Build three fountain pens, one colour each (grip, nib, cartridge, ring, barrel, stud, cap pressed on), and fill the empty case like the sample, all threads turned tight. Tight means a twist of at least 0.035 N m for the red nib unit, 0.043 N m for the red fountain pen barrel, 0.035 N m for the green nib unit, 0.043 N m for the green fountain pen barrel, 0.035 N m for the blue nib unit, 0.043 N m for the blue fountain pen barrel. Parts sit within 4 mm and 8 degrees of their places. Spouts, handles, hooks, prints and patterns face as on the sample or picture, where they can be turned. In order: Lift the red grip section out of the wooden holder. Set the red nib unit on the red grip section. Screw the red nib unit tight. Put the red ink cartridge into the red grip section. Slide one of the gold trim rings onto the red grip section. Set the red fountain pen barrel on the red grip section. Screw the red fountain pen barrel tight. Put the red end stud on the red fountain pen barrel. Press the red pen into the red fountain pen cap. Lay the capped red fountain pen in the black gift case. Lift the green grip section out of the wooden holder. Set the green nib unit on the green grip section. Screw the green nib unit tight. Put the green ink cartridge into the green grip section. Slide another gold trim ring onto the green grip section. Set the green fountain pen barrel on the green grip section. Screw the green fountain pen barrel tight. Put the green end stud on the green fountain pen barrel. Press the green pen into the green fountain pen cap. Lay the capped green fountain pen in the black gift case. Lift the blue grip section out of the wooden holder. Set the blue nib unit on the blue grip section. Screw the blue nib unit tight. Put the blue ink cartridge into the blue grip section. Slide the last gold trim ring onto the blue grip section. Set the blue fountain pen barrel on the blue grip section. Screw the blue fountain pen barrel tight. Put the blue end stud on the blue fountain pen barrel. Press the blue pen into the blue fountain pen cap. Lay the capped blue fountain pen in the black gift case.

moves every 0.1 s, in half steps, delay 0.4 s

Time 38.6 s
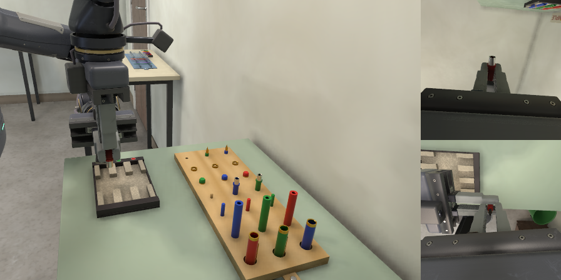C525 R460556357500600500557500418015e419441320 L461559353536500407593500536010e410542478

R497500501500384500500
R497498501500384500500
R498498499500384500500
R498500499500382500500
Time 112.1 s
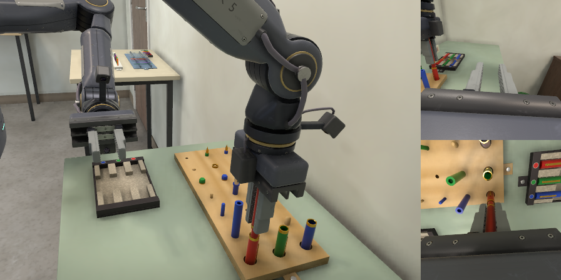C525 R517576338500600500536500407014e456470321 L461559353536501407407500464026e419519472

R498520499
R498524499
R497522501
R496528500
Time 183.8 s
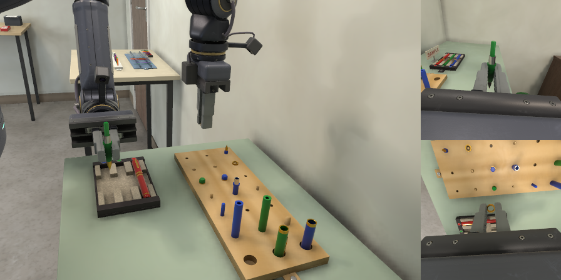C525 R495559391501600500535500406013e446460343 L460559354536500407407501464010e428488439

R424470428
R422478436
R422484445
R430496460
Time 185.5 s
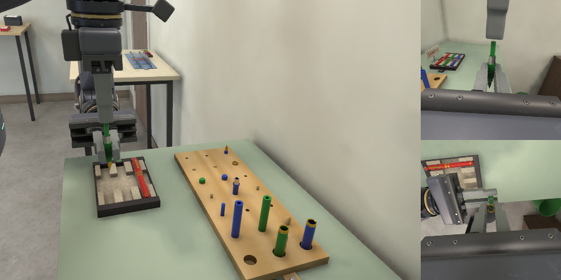C525 R459546357500600500535500406013e415440313 L460559354536500407407501464010e428488439

R497512501
hold
hold
hold
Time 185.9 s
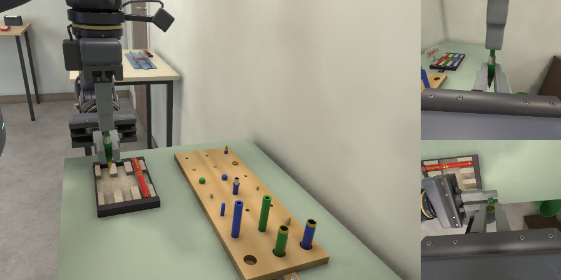C525 R459549357500600500535500406013e417441314 L460559354536500407407501464010e428488439

R498500499
R498502499
R497506501
R497508501
R497510501
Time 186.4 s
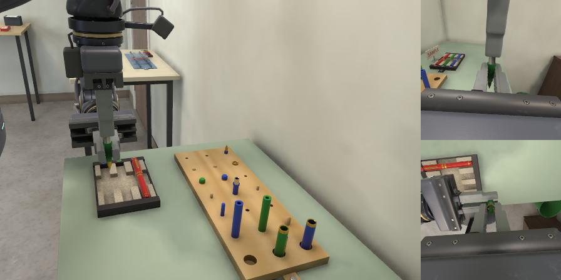C525 R459551357500600500535500406013e418441315 L460559354536500407407501464010e428488439

R498510499
R498510499
R497508501
hold
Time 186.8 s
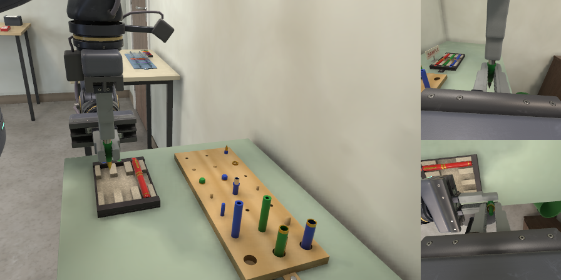C525 R459552357500600500535500406013e419441315 L460559354536500407407501464010e428488439

hold
R498498499500500500513
hold
hold
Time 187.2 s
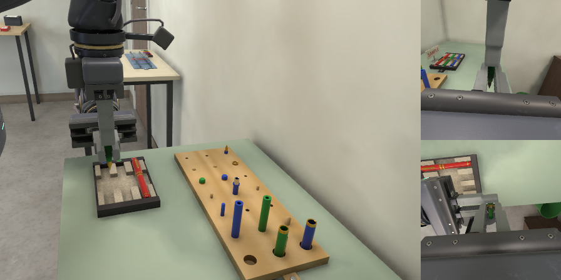C525 R459555357500600500535500406013e420442316 L461559354536500407407501464010e428488439

hold
hold
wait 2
R497492501
R497482501
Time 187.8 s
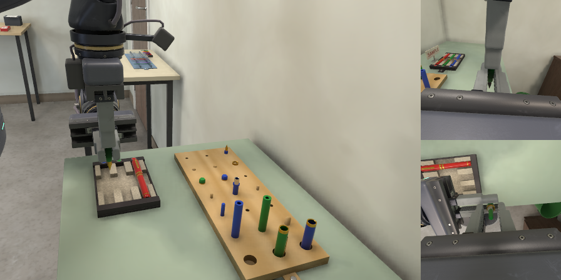C525 R459555357500600500535500406026e420442316 L461559354536500407407501464010e428488439

R497466501
R497448501
R504442502
R511450501
R533468500
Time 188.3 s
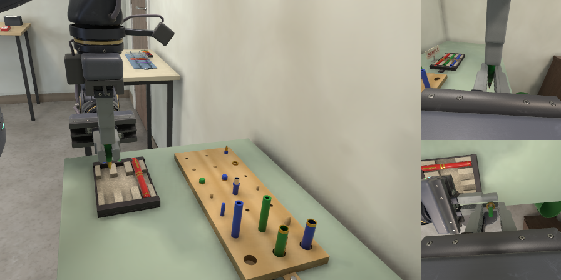C525 R459552357500600500535500406026e419441316 L461559354536500407407501464010e428488439

R560482500
R580500499
R590518497
R590532497
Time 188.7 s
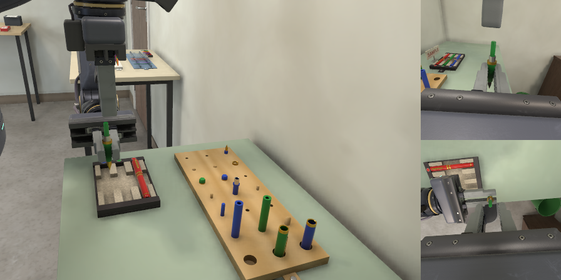C525 R461541357500600500535500406026e414440312 L460559354536500407407501464010e428488439

R589540498
R587546499
R587552499e576552523
R585552499
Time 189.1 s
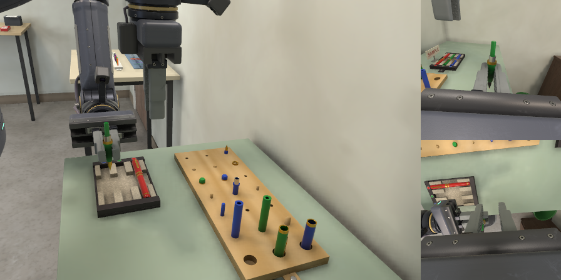C525 R480543357500600500535500406026e423443317 L461559354536500407407501464010e428488439

R585552499
R584552500
R580556499
R569562500
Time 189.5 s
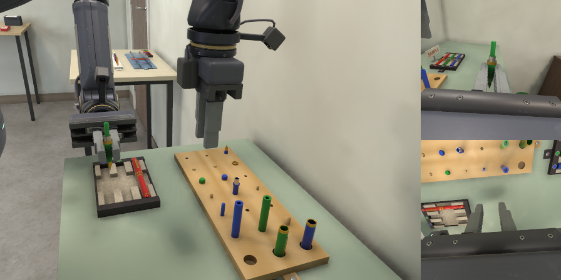C525 R500554356499600500535500406026e439452323 L461559354536500407407501464010e428488439

R551568500
R530562501
R511550501
R500538500
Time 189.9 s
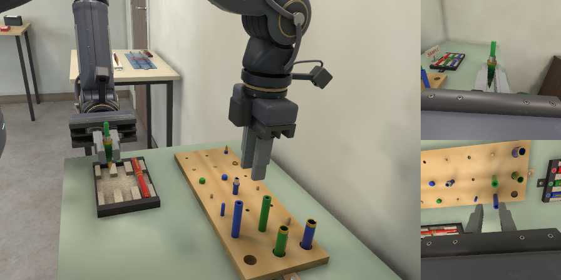C525 R518566356499600500535500406026e454467328 L461559354536500407407501464010e428488439

R497524501
R497514501
hold
hold
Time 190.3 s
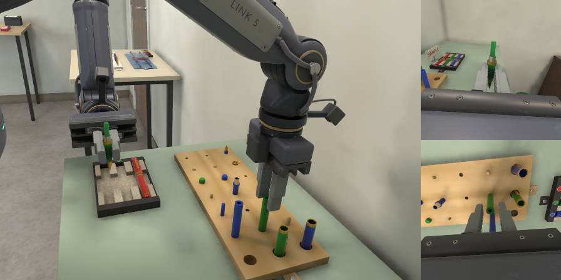C525 R524579355500600500535500407026e462479331 L461559354536500407407501464010e428488439

hold
hold
hold
R496498503
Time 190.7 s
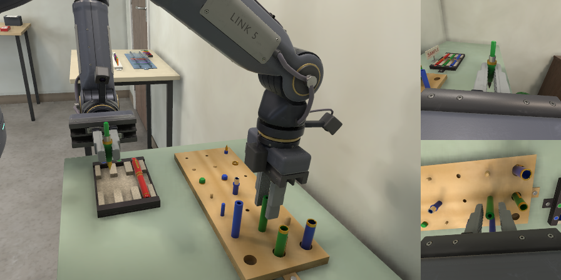C525 R524582355500600500535500406026e463481331 L461559354536500407407501464010e428488439

hold
hold
R497498501500500500474
hold
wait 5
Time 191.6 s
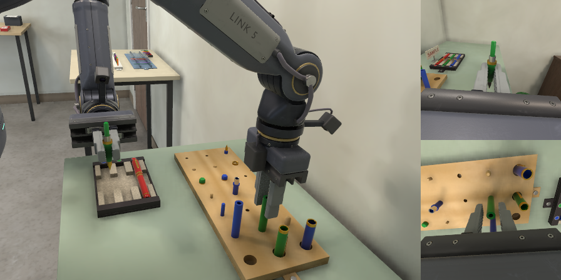C525 R524582356500600500535500406026e463480331 L461559354536500407407501464010e428488439

R497490501
R497480501
R497460501
R497438501
R493424501
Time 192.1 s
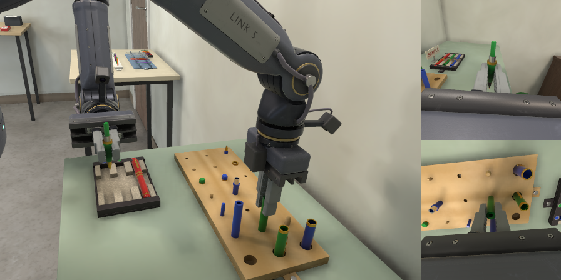C525 R524582356500600500535500406013e463481331 L461559354536500407407501464010e428488439

R484418501
R463420504
R437426506
R417432507
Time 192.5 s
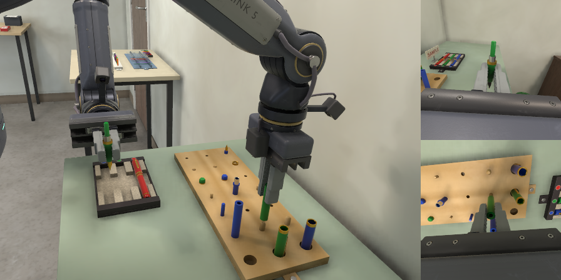C525 R524574356500600500535500406013e460476330 L461559354536500407407501464010e428488439

R410442508
R407446509
R404446510
R404446510
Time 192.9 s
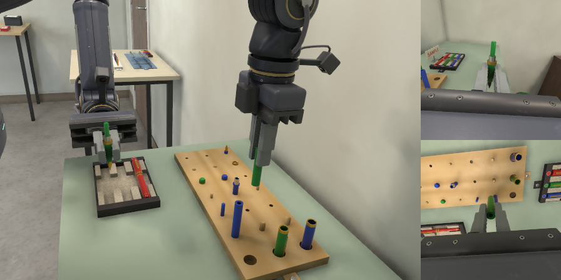C525 R516557357500600500535500406013e451464328 L461559354536500407407501464010e428488439

R404446510
R405450508
R404452505
R407460500
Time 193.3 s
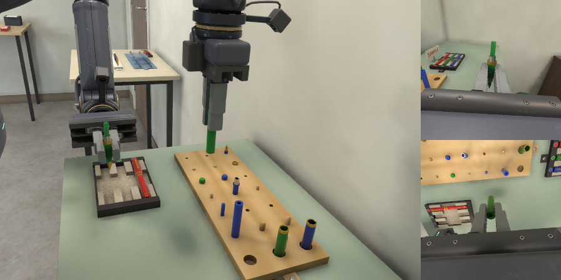C525 R497545358501600500535500406013e436450323 L461559354536500407407501464010e428488439

R415470493
R430488489
R449506487
R469516490
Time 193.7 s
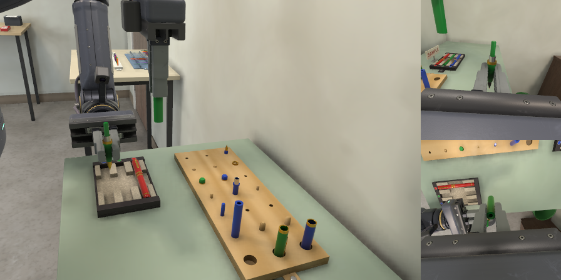C525 R476534360501600500535500406013e420442316 L461559354536500407407501464010e428488439

R487520496
R494514499
R496506500
R497500501
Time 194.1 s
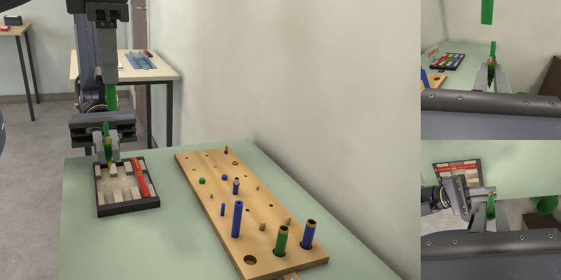C525 R461532358500600500535500406013e409439309 L460559354536500407407501464010e428488439

hold
hold
hold
R500500500
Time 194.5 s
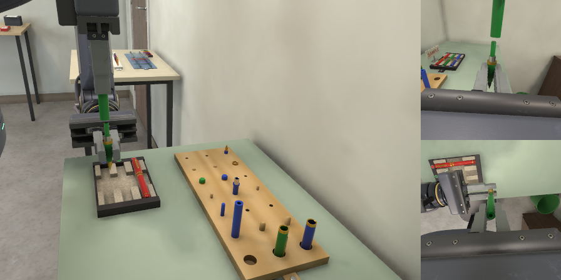C525 R459535357500600500535500406013e409439309 L461559354536500407407501464010e428488439

R500508500
R497516501
R497524501
R498526499
R498524499
R497518501
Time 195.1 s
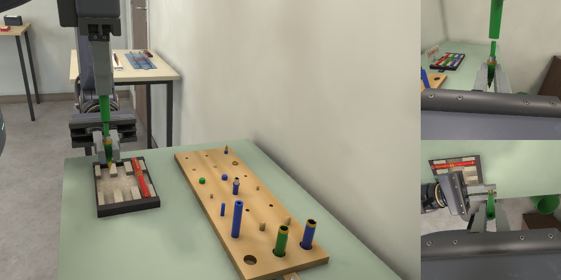C525 R459536357500600500535500406013e410439309 L460559354536500407407501464010e428488439

R497510501500528500500
R497504501500570500500
R498500499500596500500
R497500501500604500500
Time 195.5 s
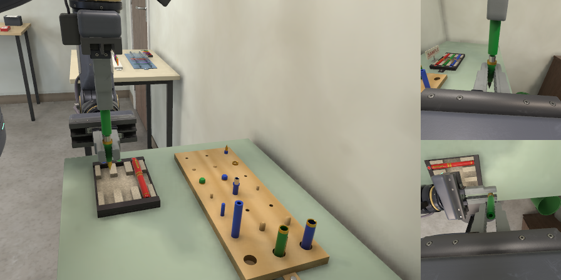C525 R459541357500600500535500406013e412440311 L461559354536500407407501464010e428488439

R497500501498604499500
R497500501498606499500
R498500499500604500500
R498502499501604498500 L498498499500500500500
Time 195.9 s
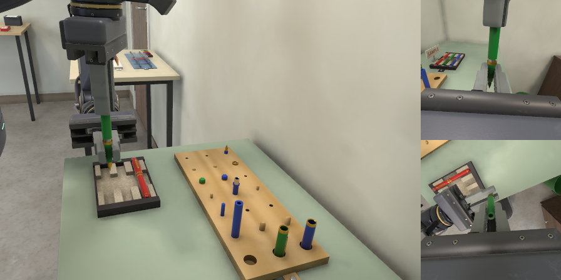C525 R459542357500600500491500400013e413440312 L461559354536500407407500464010e428488439

R497502501498606499500
R497500501500606500500 L497496501
R497500501500606500500
R497500501500604500500
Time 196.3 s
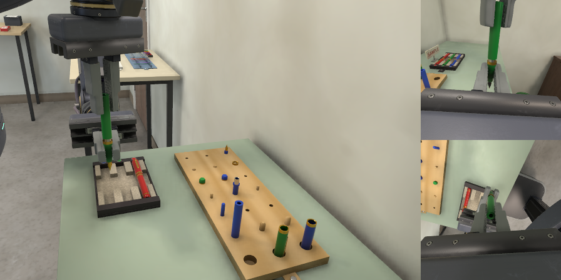C525 R459542357500600500424500436013e412439313 L461559354536500407407500464010e428488439

R497502501500578500500
R497502501498536499500
hold
hold
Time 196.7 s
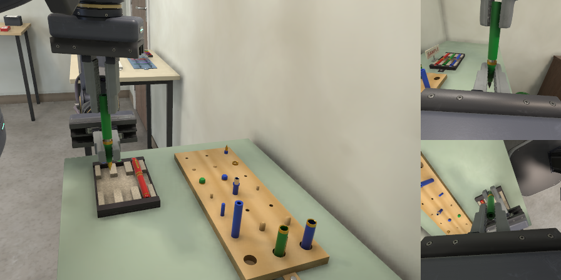C525 R459542357500600500400500510013e411439315 L461559354536500407407500464010e428488439

R498502499500498500510
R498502499500498500506
hold
hold
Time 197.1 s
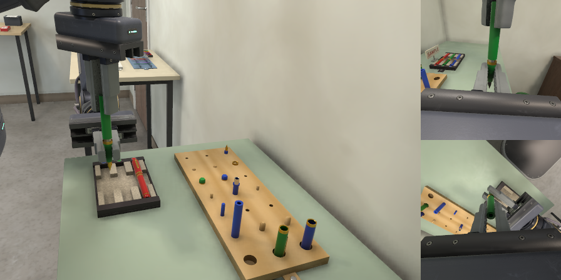C525 R459542357500600500410500544013e411438316 L461559354536500407407500464010e428488439

hold
R497498501
hold
R497498501501468498500
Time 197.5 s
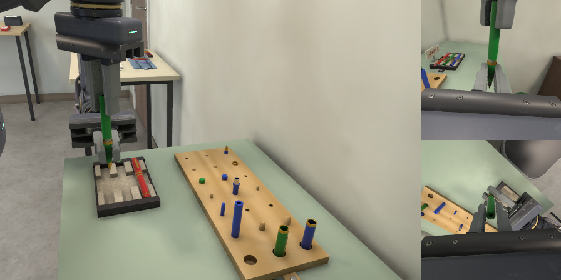C525 R459543357500600500410500544023e411438316 L461559354536500407407500464010e428488439

R497498501501422498500
R497498501500394500500
R498498499500384500500
R498498499500382500500
R497498501500380500500
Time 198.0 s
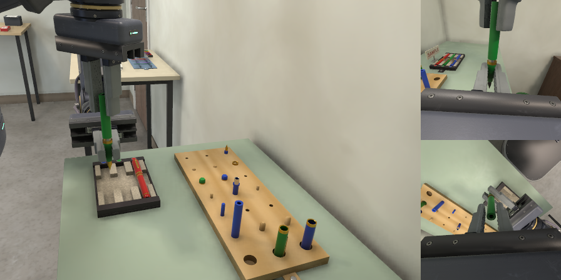C525 R459543357500600500406500534019e411438316 L461559354536500407407500464010e428488439

R497498501500382500500
R497498501500384500500
R497498501500382500500
R498498499500382500500
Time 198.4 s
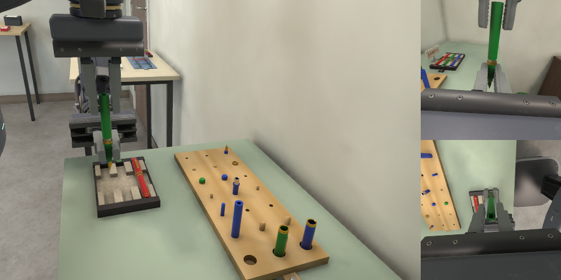C525 R459543357500600500412500453019e412439314 L461559354536500407407500464010e428488439

R498498499500382500500
R498498499501384498500
R497498501501380498500
R497498501500384500500
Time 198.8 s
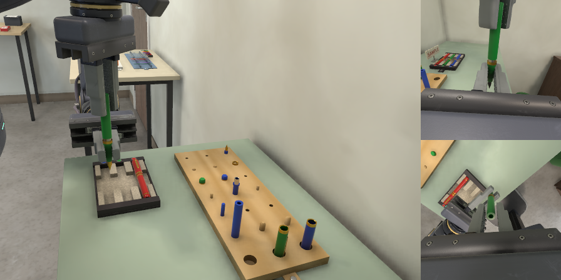C525 R459543357500600500481500402019e413440312 L461559354536500407407500464010e428488439

R497498501498384499500
R497498501500384500500
R497498501500382500500
R497498501500382500500
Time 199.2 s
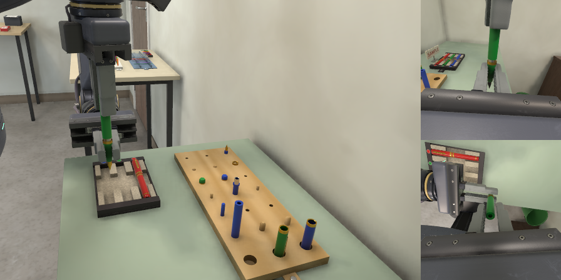C525 R459542357500600501566500424019e413440311 L461559354536500407407500464010e428488439

R498498499500382500500
R498498499501384498500
R497498501501382498500
R497498501500384500500
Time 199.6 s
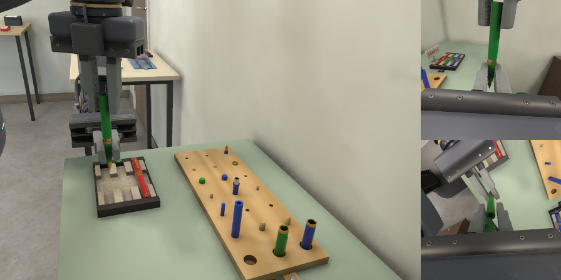C525 R459542357500600500600500502019e414441309 L461559354536500407407500464010e428488439

R497498501500384500500
R497498501500382500500
R498498499500380500500
R498498499501382498500
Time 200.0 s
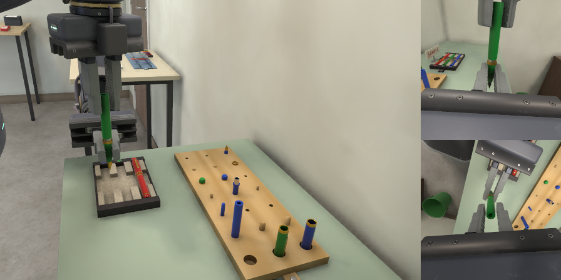C525 R459542357500600500560500580019e415441308 L461559354536500407407500464010e428488439

R497500501501416498500
R497500501500462500500
hold
R497498501
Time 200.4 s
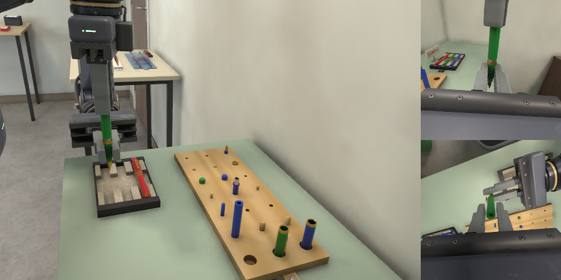C525 R459542357500600500476500597019e416442306 L461559354536500407407500464010e428488439

R497498501500502500495
hold
hold
hold
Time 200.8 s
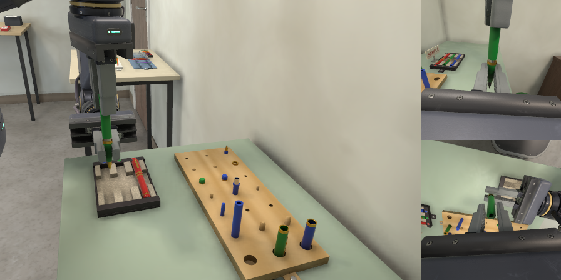C525 R459542357500600500441500580019e417442306 L461559354536500407407500464010e428488439

R497498501500500500495
hold
hold
R497498501500530500500
R498500499500578500500
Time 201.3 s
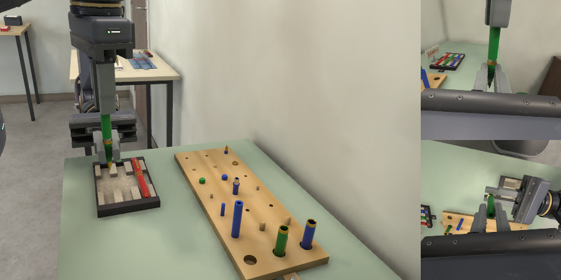C525 R459542357500600500441500581014e417442306 L461559354536500407407500464010e428488439

R498500499500608500500
R497498501498618499500
R497498501498618499500
R497498501500616500500
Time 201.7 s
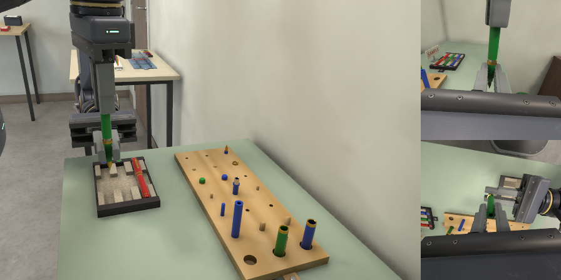C525 R459542357500600500449500586013e417442306 L461559354536500407407500464010e428488439

R498500499500616500500
R497500501500616500500
R497498501500618500500
R497498501500618500500
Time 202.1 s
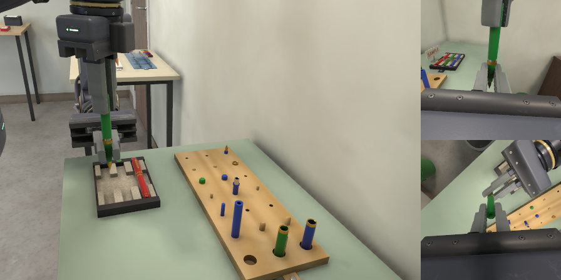C525 R459542357500600500531500595013e416442307 L461559354536500407407500464010e428488439

R497498501500618500500
R497498501500618500500
R497500501500618500500
R497500501500618500500
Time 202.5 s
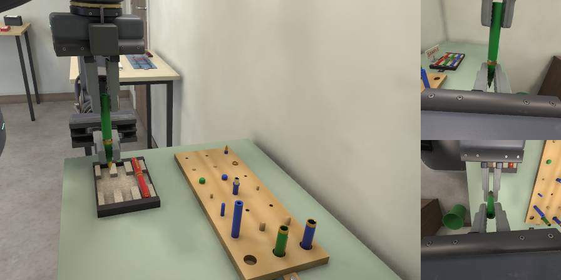C525 R459542357500600500593500536013e415441309 L461559354536500407407500464010e428488439

R498498499500618500500
R498498499500618500500
R497498501500618500500
R497500501500618500500
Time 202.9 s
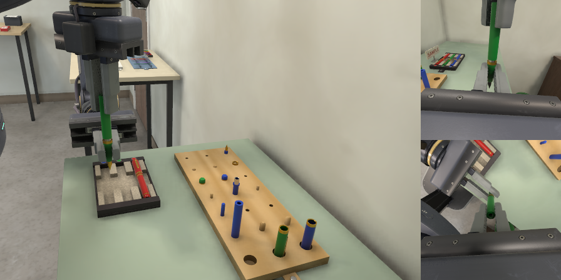C525 R459542357500600500587500450013e414440310 L461559354536500407407500464010e428488439

R497500501500618500500
R498498499500616500500
R498498499500618500500
R497498501500616500500
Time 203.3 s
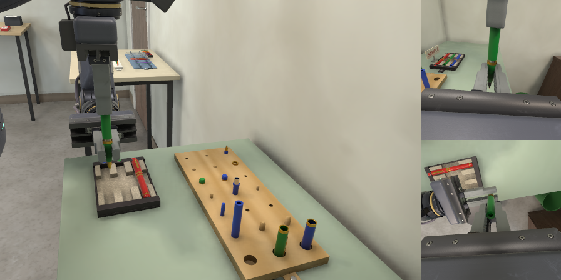C525 R459542357500600500516500401013e413440311 L461559354536500407407500464010e428488439

R497500501500618500500
R497500501500616500500
R498498499500618500500
R498498499500616500500
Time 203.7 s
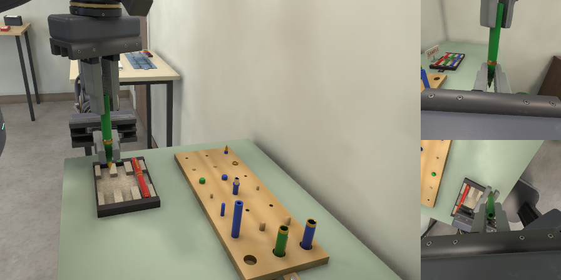C525 R459542357500600500433500426013e412439313 L461559354536500407407500464010e428488439

R497498501500588500500
R497498501500538500500
hold
hold
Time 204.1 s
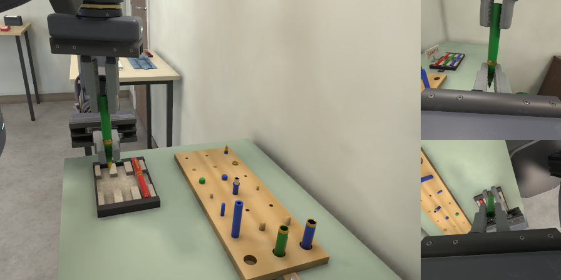C525 R459542357500600500400500506013e411439315 L461559354536500407407500464010e428488439

R497498501500500500510
R497498501500500500506
hold
hold
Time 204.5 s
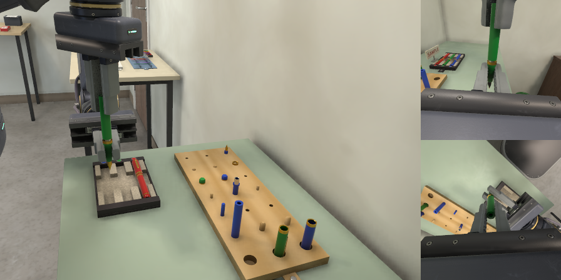C525 R459542357500600500410500544013e410438315 L461559354536500407407500464010e428488439

hold
hold
R498500499500488500500
R498500499500446500500
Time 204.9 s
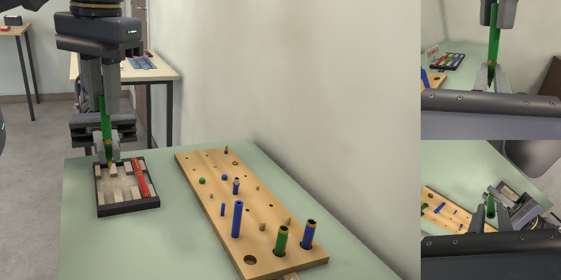C525 R459542357500600500410500544019e410438316 L461559354536500407407500464010e428488439

R497498501498404499500
R497498501501386498500
R497498501500384500500
R498498499500382500500
R498500499500382500500
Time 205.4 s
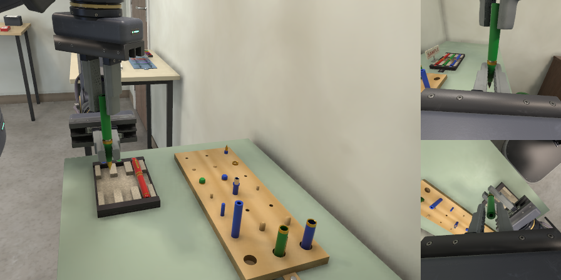C525 R459543357500600500404500527019e411438315 L461559354536500407407500464010e428488439

R497500501500382500500
R497498501500384500500
R498498499500382500500
R498498499500382500500
